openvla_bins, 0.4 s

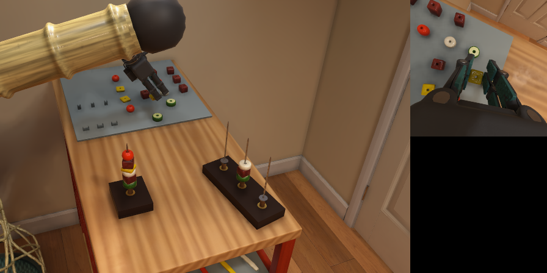R -157 -155 1409, 41 56 72, 49 53 -69, 29. Base. Camera 803, 5 -81 -59

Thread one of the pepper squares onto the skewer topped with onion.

167 126 62 129 126 126 57 128 128 128
